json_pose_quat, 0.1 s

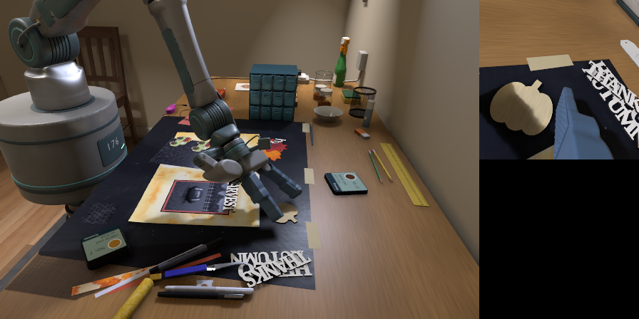R 682 -297 777, 64 -47 -61, -53 -84 10, 82. Camera 673 -793 1196, -12 85 -51, 99 14 0
{"arm": {"position": [0.682, -0.297, 0.777], "rotation": [0.165, 0.869, -0.225, 0.409], "gripper": 0.082}}

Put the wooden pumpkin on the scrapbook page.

{"arm": {"position": [0.682, -0.296, 0.771], "gripper": 0.075}}
